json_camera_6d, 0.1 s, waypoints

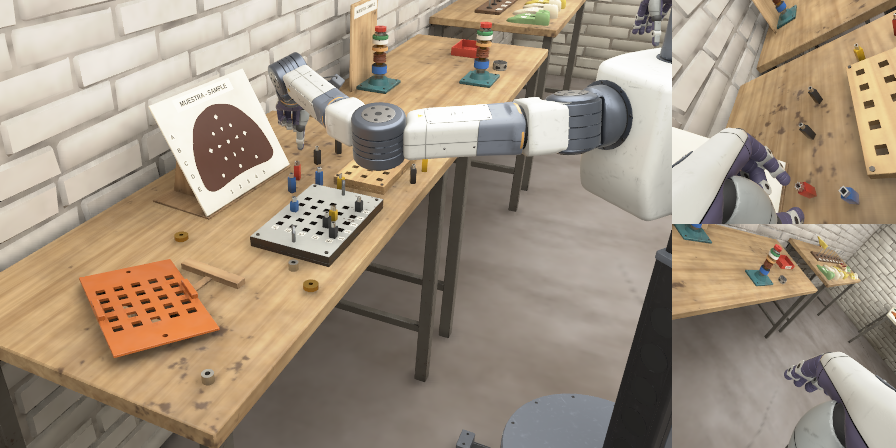R 769 -468 1649, 0 87 49, 2 -49 87, 96, tips 15 -12 123, 21 106 124, 4 106 125, -13 107 122, -28 104 102. L -84 -198 1586, 1 87 49, 2 49 -87, 13, tips 15 -27 124, 15 -67 126, 6 -43 74, -10 -40 66, -22 -39 59. Base. Camera 726, 0 -87 -49
{"right": {"position": [0.769, -0.468, 1.649], "rotation": [-1.000, -0.015, 0.017, 0.022, -0.493, 0.870], "gripper": 0.096, "thumb": [0.015, -0.012, 0.123], "index": [0.021, 0.106, 0.124], "middle": [0.004, 0.106, 0.125], "ring": [-0.013, 0.107, 0.122], "little": [-0.028, 0.104, 0.102]}, "left": {"position": [-0.084, -0.198, 1.586], "rotation": [1.000, -0.016, 0.012, 0.018, 0.492, -0.871], "gripper": 0.013, "thumb": [0.015, -0.027, 0.124], "index": [0.015, -0.067, 0.126], "middle": [0.006, -0.043, 0.074], "ring": [-0.010, -0.040, 0.066], "little": [-0.022, -0.039, 0.059]}, "base": [0.000, 0.000, 0.000]}

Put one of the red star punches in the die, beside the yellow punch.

{"right": {"position": [0.770, -0.468, 1.648], "rotation": [-1.000, -0.015, 0.016, 0.022, -0.493, 0.870], "gripper": 0.096, "thumb": [0.015, -0.012, 0.123], "index": [0.021, 0.106, 0.124], "middle": [0.004, 0.106, 0.125], "ring": [-0.013, 0.107, 0.122], "little": [-0.028, 0.104, 0.102]}, "left": {"position": [-0.096, -0.185, 1.633], "rotation": [0.983, 0.093, -0.161, -0.186, 0.480, -0.857], "gripper": 0.013, "thumb": [0.015, -0.027, 0.124], "index": [0.015, -0.067, 0.126], "middle": [0.006, -0.043, 0.074], "ring": [-0.010, -0.040, 0.066], "little": [-0.022, -0.039, 0.059]}, "base": [0.000, 0.000, -0.001]}
